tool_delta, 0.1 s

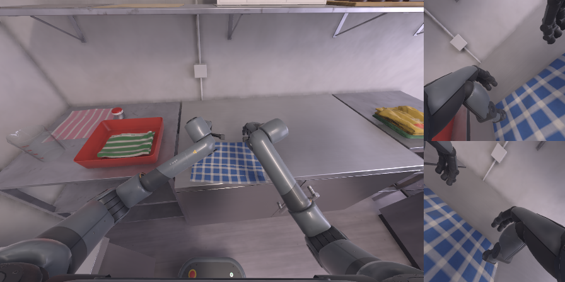R 177 489 488, -1 98 17, -10 -17 98, 60, tips 17 9 124, 27 85 125, 6 86 125, -16 86 121. L -24 491 505, 0 98 18, -9 18 -98, 60, tips 17 -9 124, 27 -85 125, 6 -85 124, -16 -86 121. Base. Head 0 46. Camera 558, 0 72 70, 100 0 0

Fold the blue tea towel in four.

R501516510496501498504t500497500i500501500m500501500r500501500 L504484510504501501504t500503500i500499500m500499500r500499500 B500500500 E501500
